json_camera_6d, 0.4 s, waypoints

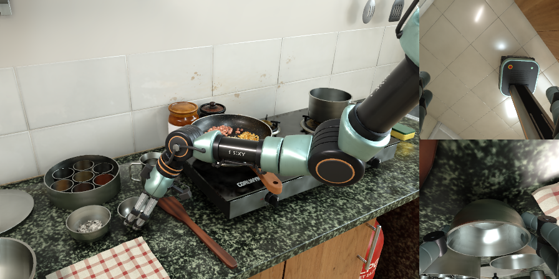R -178 178 881, -53 73 42, -9 45 -89, 75, tips 0 -48 145, 12 43 147, -12 45 146. L -173 195 33, -1 89 45, 26 -43 86, 126, tips 0 75 145, 12 -74 147, -12 -74 147. Camera 599, 1 -89 -45
{"right": {"position": [-0.178, 0.178, 0.881], "rotation": [0.841, 0.512, 0.175, -0.089, 0.451, -0.888], "gripper": 0.075, "thumb": [0.000, -0.048, 0.145], "index": [0.012, 0.043, 0.147], "middle": [-0.012, 0.045, 0.146]}, "left": {"position": [-0.173, 0.195, 0.033], "rotation": [-0.965, -0.129, 0.227, 0.261, -0.434, 0.862], "gripper": 0.126, "thumb": [0.000, 0.075, 0.145], "index": [0.012, -0.074, 0.147], "middle": [-0.012, -0.074, 0.147]}}

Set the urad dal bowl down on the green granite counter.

{"right": {"position": [-0.178, 0.187, 0.886], "rotation": [0.840, 0.514, 0.174, -0.092, 0.451, -0.888], "gripper": 0.060, "thumb": [0.000, -0.035, 0.145], "index": [0.012, 0.032, 0.146], "middle": [-0.012, 0.034, 0.146]}, "left": {"position": [-0.173, 0.195, 0.032], "rotation": [-0.965, -0.130, 0.227, 0.261, -0.433, 0.863], "gripper": 0.126, "thumb": [0.000, 0.075, 0.145], "index": [0.012, -0.074, 0.147], "middle": [-0.012, -0.074, 0.147]}}
